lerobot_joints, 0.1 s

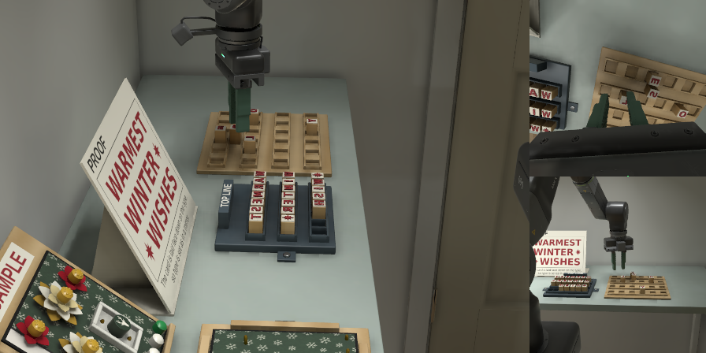R joints 14 52 77 0 50 -34, 585 -197 75, 0 0 -100, 34 -94 0, 27. Torso joints 485. Base. Camera 501 1077 597, 3 -90 -44, -100 -4 1
{"j1.pos": 13.9, "j2.pos": 52.4, "j3.pos": 77.2, "j4.pos": 0.2, "j5.pos": 50.3, "j6.pos": -33.7, "grip.pos": 25, "t1.pos": 485.2, "forward.pos": 0.0, "left.pos": 0.0, "turn_left.pos": 0.0}

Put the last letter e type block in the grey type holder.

{"j1.pos": 17.2, "j2.pos": 56.5, "j3.pos": 69.3, "j4.pos": 0.2, "j5.pos": 54.1, "j6.pos": -23.0, "grip.pos": 24, "t1.pos": 485.2, "forward.pos": -0.1, "left.pos": 0.0, "turn_left.pos": 0.0}
